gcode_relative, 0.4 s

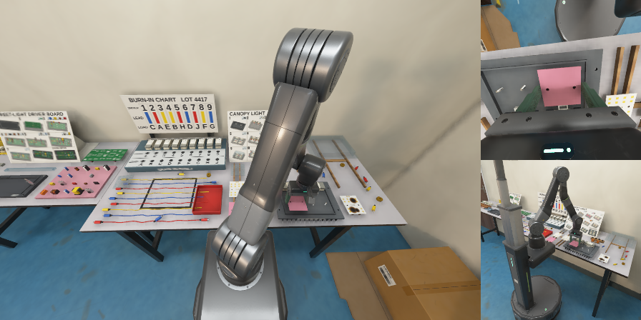R 294 -257 68, 0 0 -100, 1 100 0, 80. Base. Head 0 45. Camera -87 -2 709, 71 0 -71, 0 -100 0

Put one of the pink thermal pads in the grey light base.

G91 G1 X-0.4 Y0.1 Z-8.3 A0.0 B0.0 C0.0 S73.9
